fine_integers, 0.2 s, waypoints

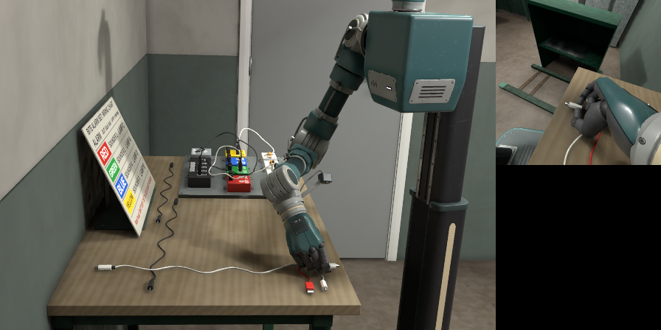R 276 162 -9, -45 10 -89, 20 98 1, 0, tips 17 35 106, 19 56 108, 6 44 65, -10 41 58, -21 39 53. Base. Camera 774 1261 591, -26 -92 -29, -97 26 3
27583,16231,-867,-2641,-26573,-762,21,1737,3456,10601,1860,5588,10770,632,4365,6530,-958,4057,5815,-2112,3929,5304,0,0,0

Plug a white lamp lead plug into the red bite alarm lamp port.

28424,15438,6351,-3880,-26846,-977,63,1838,3805,10450,1960,5238,10620,633,4492,6505,-1057,4195,5739,-2129,4077,5200,-22,-48,-6
